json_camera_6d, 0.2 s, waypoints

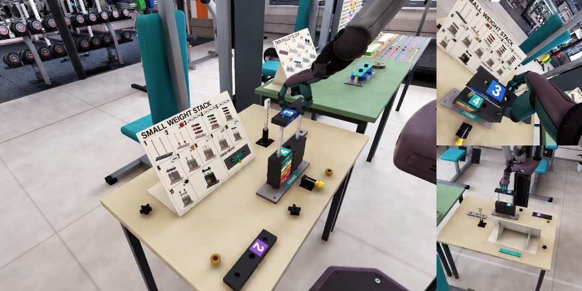R 237 -117 779, 7 78 62, -77 -35 53, 39, tips 16 20 124, 24 74 125, 7 74 125, -10 43 56, -22 42 51. Base. Camera 640, -5 -83 -56
{"arm": {"position": [0.237, -0.117, 0.779], "rotation": [-0.632, 0.521, -0.573, -0.771, -0.352, 0.530], "gripper": 0.039, "thumb": [0.016, 0.020, 0.124], "index": [0.024, 0.074, 0.125], "middle": [0.007, 0.074, 0.125], "ring": [-0.010, 0.043, 0.056], "little": [-0.022, 0.042, 0.051]}, "base": [0.000, 0.000, 0.000]}

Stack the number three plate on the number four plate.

{"arm": {"position": [0.240, -0.062, 0.816], "rotation": [-0.644, 0.532, -0.549, -0.759, -0.358, 0.544], "gripper": 0.025, "thumb": [0.018, 0.061, 0.108], "index": [0.022, 0.053, 0.119], "middle": [0.005, 0.054, 0.118], "ring": [-0.011, 0.043, 0.056], "little": [-0.022, 0.042, 0.051]}, "base": [0.000, 0.000, 0.000]}
